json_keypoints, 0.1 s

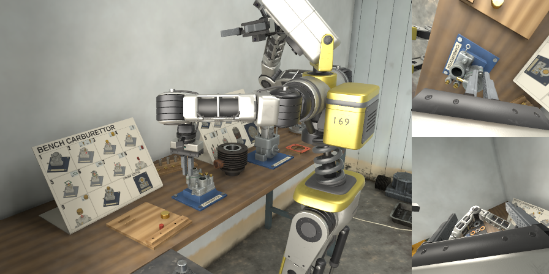R 294 82 1421, 27 96 -7, 95 -27 -15, 110. L 431 187 929, 0 0 -100, 98 21 0, 12. Base. Camera -371 1106 1482, 58 -75 -33, -79 -61 -2
{"right": {"points": [261.9, -33.1, 1430.0, 232.0, 100.0, 1431.2, 355.5, 64.5, 1411.5]}, "left": {"points": [431.2, 187.1, 1049.4, 447.2, 190.2, 929.4, 415.4, 183.4, 929.4]}, "base": [0.0, 0.0, 0.000]}

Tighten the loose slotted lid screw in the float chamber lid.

{"right": {"points": [262.0, -33.1, 1430.0, 232.1, 100.1, 1431.2, 355.5, 64.5, 1411.4]}, "left": {"points": [431.3, 187.1, 1049.5, 442.4, 185.9, 929.5, 420.2, 187.7, 929.5]}, "base": [0.1, -0.1, 0.000]}
